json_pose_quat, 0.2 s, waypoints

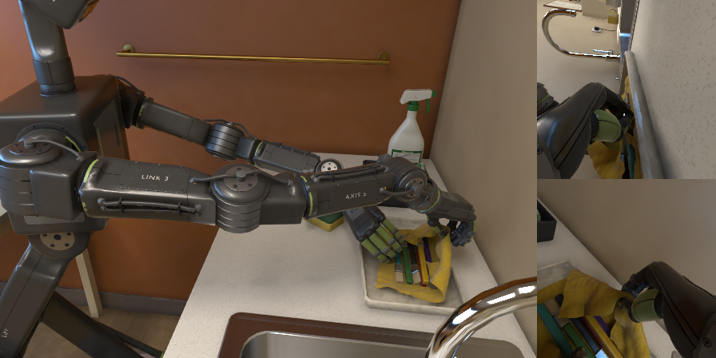R 788 -161 995, 22 11 -97, 97 12 23, 0, tips 16 45 122, 22 58 125, 4 55 124, -12 52 122, -27 55 109. L 682 -133 930, 67 -31 -68, 22 95 -22, 0, tips 16 -53 118, 21 -59 125, 4 -54 123, -13 -55 122, -27 -57 110. Base. Camera 341 -809 1483, 10 88 -46, 99 -11 0
{"right": {"position": [0.788, -0.161, 0.995], "rotation": [0.047, 0.652, 0.748, 0.112], "gripper": 0.000, "thumb": [0.016, 0.045, 0.122], "index": [0.022, 0.058, 0.125], "middle": [0.004, 0.055, 0.124], "ring": [-0.012, 0.052, 0.122], "little": [-0.027, 0.055, 0.109]}, "left": {"position": [0.682, -0.133, 0.930], "rotation": [0.373, 0.060, 0.915, -0.143], "gripper": 0.000, "thumb": [0.016, -0.053, 0.118], "index": [0.021, -0.059, 0.125], "middle": [0.004, -0.054, 0.123], "ring": [-0.013, -0.055, 0.122], "little": [-0.027, -0.057, 0.110]}, "base": [0.000, 0.000, 0.000]}

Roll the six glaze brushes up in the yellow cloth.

{"right": {"position": [0.789, -0.161, 0.994], "rotation": [0.051, 0.652, 0.748, 0.115], "thumb": [0.018, 0.062, 0.113], "index": [0.020, 0.045, 0.120], "middle": [0.004, 0.052, 0.122], "ring": [-0.012, 0.053, 0.122], "little": [-0.027, 0.054, 0.109]}, "left": {"position": [0.684, -0.133, 0.930], "rotation": [0.373, 0.060, 0.915, -0.142], "thumb": [0.018, -0.064, 0.113], "index": [0.021, -0.047, 0.120], "middle": [0.004, -0.052, 0.122], "ring": [-0.013, -0.054, 0.122], "little": [-0.027, -0.056, 0.110]}}
